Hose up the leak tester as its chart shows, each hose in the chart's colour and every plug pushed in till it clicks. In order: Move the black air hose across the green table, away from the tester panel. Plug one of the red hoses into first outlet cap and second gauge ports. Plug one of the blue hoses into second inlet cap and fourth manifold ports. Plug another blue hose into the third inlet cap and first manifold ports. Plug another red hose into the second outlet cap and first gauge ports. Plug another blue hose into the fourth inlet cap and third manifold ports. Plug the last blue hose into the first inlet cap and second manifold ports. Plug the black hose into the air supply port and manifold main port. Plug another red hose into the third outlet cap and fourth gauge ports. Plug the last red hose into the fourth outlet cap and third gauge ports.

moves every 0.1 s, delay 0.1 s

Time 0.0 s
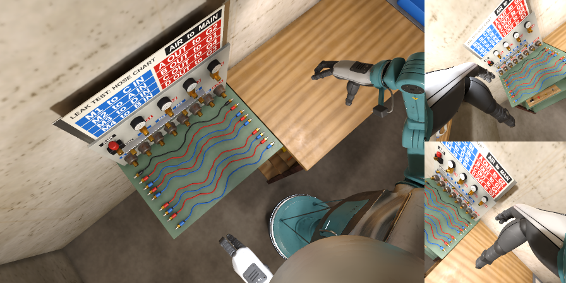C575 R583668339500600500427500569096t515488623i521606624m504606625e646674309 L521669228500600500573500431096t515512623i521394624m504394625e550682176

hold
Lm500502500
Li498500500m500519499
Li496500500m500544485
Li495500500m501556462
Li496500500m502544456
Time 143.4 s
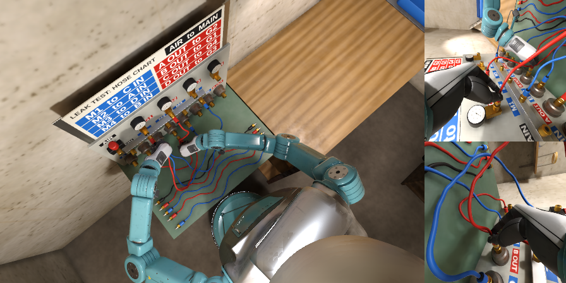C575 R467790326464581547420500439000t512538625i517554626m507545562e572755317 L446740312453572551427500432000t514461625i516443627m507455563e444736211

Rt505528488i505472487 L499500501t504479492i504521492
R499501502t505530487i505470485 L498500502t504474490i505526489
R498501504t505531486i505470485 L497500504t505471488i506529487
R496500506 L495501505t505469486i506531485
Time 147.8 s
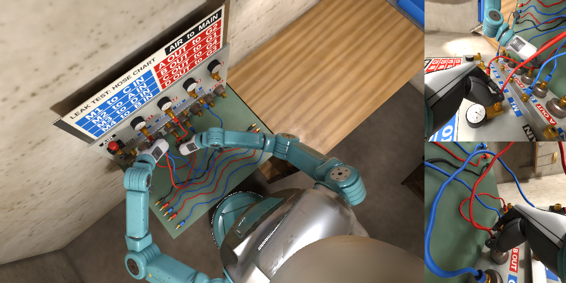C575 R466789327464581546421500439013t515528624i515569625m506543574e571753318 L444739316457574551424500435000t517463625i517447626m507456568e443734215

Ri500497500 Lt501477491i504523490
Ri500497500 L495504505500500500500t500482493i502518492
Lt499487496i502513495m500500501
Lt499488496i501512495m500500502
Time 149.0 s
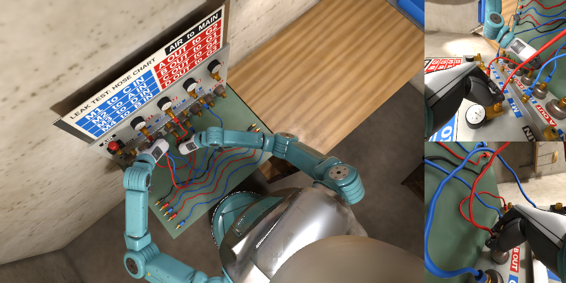C575 R465790328464581546421500439010t515528624i515564625m506543574e571753318 L444739316458575551423501436000t517464625i517447626m507456569e443733215

L498502500t499484495i502515494
L498501500
Lt500483494i503517493m500500499
Ri499501500 L497501502t500482493i503518492
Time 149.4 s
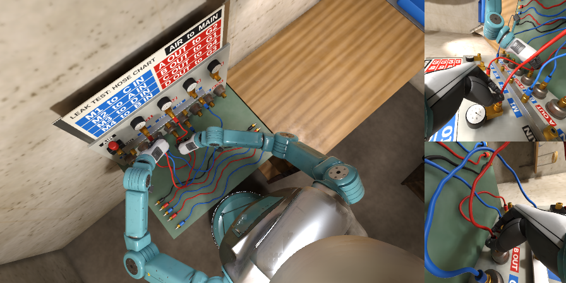C575 R465790328464581546421500439010t515528624i515564625m506544574e571753318 L444739315458575551423501436000t516463625i516446626m507456569e443734214

L495502503t501481493i504520492
L494502504
L494504503t499484494i498518492m500500499
Ri500501500 L493505504t500488496i502513495
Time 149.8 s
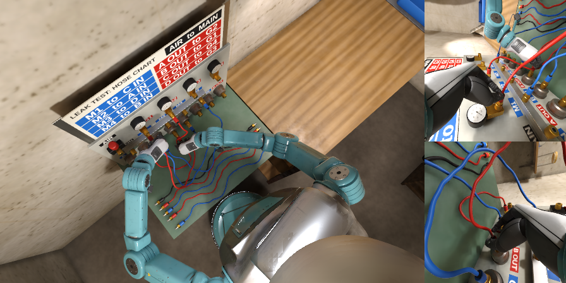C575 R465790328464581546421500439011t515528624i515565625m506544574e571753318 L444738316458575552423501436000t517460624i517450625m507456568e443733215

L493506504t499494498i501506498m500501500
Lt498495499m500500502
hold
hold
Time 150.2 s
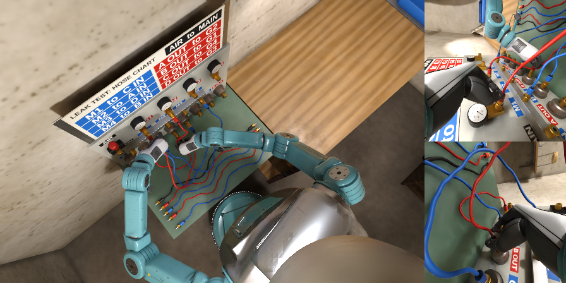C575 R465790328464581546421500439011t515528624i515565625m506544574e571753318 L444738316458575552423501436000t517460624i517450625m507456569e443733215

hold
Ri499502500 L498507500500498502500t499493497i501508497
L502508496501498503500t499492497i501509496
L504508495t500491497i502511496
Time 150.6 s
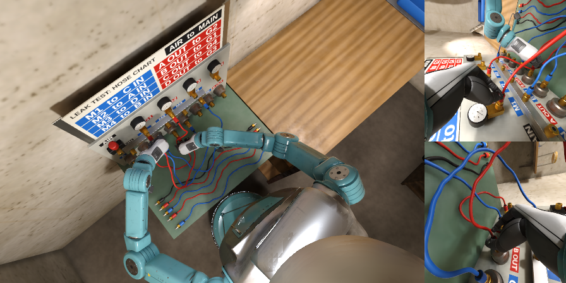C575 R465790328464581546421500439011t515528624i515565625m506544574e571753318 L444738315456574552424500435000t516459624i517449625m507456569e443733214

L504507495500499500500t501493498i502509497
Ri500501501 Lt502499499i500503499m500501501
L499505500t502507501i499493500m500501503
Lt501512501i498487500m500500505
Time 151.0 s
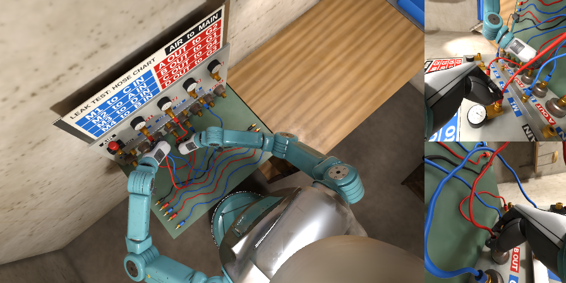C575 R465790328464581546421500439011t515528624i515566626m506544574e571753318 L445739314455572552425500434000t514459623i517449625m507456570e443735212

R500500500 L500504500t501511501i498485500
R501497499i500499500 L502500498i498487500
R503494496 L504495496i499495500
R507489493500501500500 L506490493500499500500i500499500
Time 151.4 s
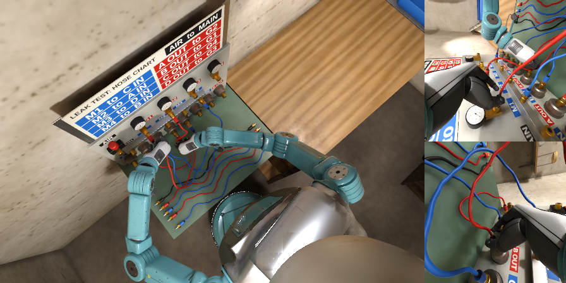C575 R465789328464581546421500439011t515528624i515565626m506544574e571753318 L445740314455573551425500434010t515470624i515434625m507456574e443735212

R511485490500503500500 L507486490500497500500i500501500
R517482487501507500500 L507484488500494500500i500501500
R523481486501510500500i500500499 L506484486500490500500
R529482486502514500500 L503489484500487500500
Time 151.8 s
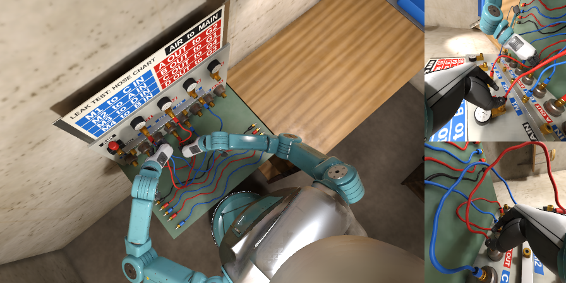C575 R471783323467581549417500444011t515528624i515565626m506544574e575755317 L448734309452573549429500429011t515471624i515435625m507456575e442734211

R533484487502517499500 L499496482501484501500t500498500i500502500
R536487489502519499500 L494505478501482501500t501492498i501508498m500500499
R538490492503519500500t500502500i500499500 L491512473501481500500t500498500i500502500m499500500
R541494497503519500500t500504499i500497499 L489518469501481500500t501491498i501508498m500500499
